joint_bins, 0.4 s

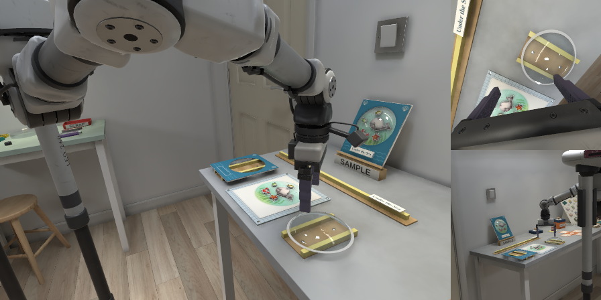R joints 48 109 -109 104 -76 68 77, 739 -2 66, 0 0 -100, -47 -88 0, 110. Torso joints 654. Base. Camera 564 -495 357, 0 94 -34, 100 -3 -8

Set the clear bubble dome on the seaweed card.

137 132 123 128 132 123 173 254 128 128 128 128
